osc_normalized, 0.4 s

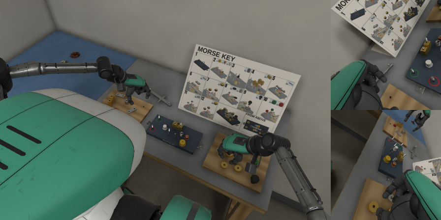R 431 -240 77, 0 0 -100, 23 97 0, 10, tips 16 29 124, 15 65 125, 6 43 74, -10 40 66, -21 39 59. L 512 173 117, -3 -6 -100, -83 56 -1, 36, tips 15 -12 124, 15 -81 126, 6 -44 74, -10 -40 66, -22 -39 59. Base. Camera -45 -220 849, 58 28 -77, 44 -90 1

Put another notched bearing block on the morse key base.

[0.000, 0.000, 0.000, 0.000, 0.000, 0.000, 0.78, 0.000, 0.000, 0.000, 0.000, 0.000, 0.000, 0.000, 0.000, 0.000, 0.000, 0.000, 0.000, 0.000, 0.000, 0.000, -0.001, 0.299, -0.001, 0.024, -0.017, 0.417, 0.26, 0.000, 0.000, 0.000, 0.000, 0.000, 0.000, 0.000, 0.000, 0.000, 0.000, 0.000, 0.000, 0.000, 0.000, 0.000, 0.000, 0.000, 0.000]
